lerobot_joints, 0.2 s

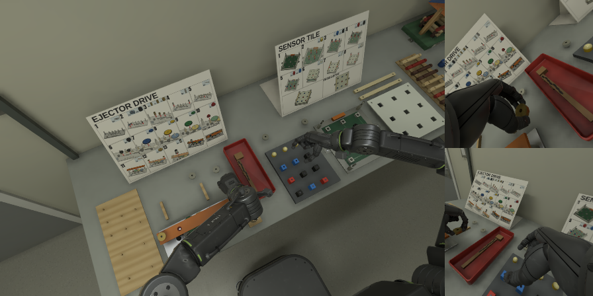R joints 101 63 -99 112 90 -43 51, 529 -160 163, -8 49 -87, 98 17 0, 32, tips 13 9 105, 12 70 105, 5 36 62, -8 34 56, -18 33 50. L joints 106 33 -112 111 59 -67 88, 542 84 90, 0 0 -100, -100 -2 0, 19, tips 13 -22 104, 21 -54 106, 5 -54 105, -8 -33 50, -18 -33 45. Torso joints 643. Base. Camera 345 216 940, 37 -18 -91, -44 -90 0
{"right_j1.pos": 101.3, "right_j2.pos": 63.3, "right_j3.pos": -98.6, "right_j4.pos": 111.9, "right_j5.pos": 90.0, "right_j6.pos": -43.1, "right_j7.pos": 50.7, "right_grip.pos": 39, "right_thumb_x.pos": 12.9, "right_thumb_y.pos": 8.7, "right_thumb_z.pos": 104.5, "right_index_x.pos": 12.0, "right_index_y.pos": 69.6, "right_index_z.pos": 105.4, "right_middle_x.pos": 5.2, "right_middle_y.pos": 36.4, "right_middle_z.pos": 62.1, "right_ring_x.pos": -8.3, "right_ring_y.pos": 33.7, "right_ring_z.pos": 55.5, "right_little_x.pos": -18.0, "right_little_y.pos": 33.0, "right_little_z.pos": 49.7, "left_j1.pos": 106.2, "left_j2.pos": 33.3, "left_j3.pos": -112.3, "left_j4.pos": 110.6, "left_j5.pos": 59.1, "left_j6.pos": -67.3, "left_j7.pos": 88.2, "left_grip.pos": 24, "left_thumb_x.pos": 13.1, "left_thumb_y.pos": -22.4, "left_thumb_z.pos": 104.1, "left_index_x.pos": 20.6, "left_index_y.pos": -54.0, "left_index_z.pos": 105.5, "left_middle_x.pos": 5.2, "left_middle_y.pos": -54.3, "left_middle_z.pos": 105.2, "left_ring_x.pos": -7.8, "left_ring_y.pos": -33.4, "left_ring_z.pos": 49.5, "left_little_x.pos": -17.6, "left_little_y.pos": -33.2, "left_little_z.pos": 44.9, "t1.pos": 642.9, "forward.pos": 0.0, "left.pos": 0.0, "turn_left.pos": 0.0}

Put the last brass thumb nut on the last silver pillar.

{"right_j1.pos": 101.4, "right_j2.pos": 63.3, "right_j3.pos": -98.6, "right_j4.pos": 111.9, "right_j5.pos": 90.0, "right_j6.pos": -43.2, "right_j7.pos": 50.8, "right_grip.pos": 40, "right_thumb_x.pos": 13.0, "right_thumb_y.pos": 8.7, "right_thumb_z.pos": 104.6, "right_index_x.pos": 12.0, "right_index_y.pos": 69.7, "right_index_z.pos": 105.4, "right_middle_x.pos": 5.2, "right_middle_y.pos": 36.4, "right_middle_z.pos": 62.2, "right_ring_x.pos": -8.4, "right_ring_y.pos": 33.6, "right_ring_z.pos": 55.6, "right_little_x.pos": -17.7, "right_little_y.pos": 32.6, "right_little_z.pos": 49.3, "left_j1.pos": 109.5, "left_j2.pos": 40.4, "left_j3.pos": -112.4, "left_j4.pos": 119.7, "left_j5.pos": 59.8, "left_j6.pos": -69.7, "left_j7.pos": 88.4, "left_grip.pos": 5, "left_thumb_x.pos": 14.4, "left_thumb_y.pos": -39.1, "left_thumb_z.pos": 99.3, "left_index_x.pos": 18.8, "left_index_y.pos": -44.6, "left_index_z.pos": 102.6, "left_middle_x.pos": 4.7, "left_middle_y.pos": -46.5, "left_middle_z.pos": 102.2, "left_ring_x.pos": -8.3, "left_ring_y.pos": -33.9, "left_ring_z.pos": 48.5, "left_little_x.pos": -17.3, "left_little_y.pos": -33.4, "left_little_z.pos": 44.2, "t1.pos": 642.3, "forward.pos": 0.0, "left.pos": 0.0, "turn_left.pos": 0.0}
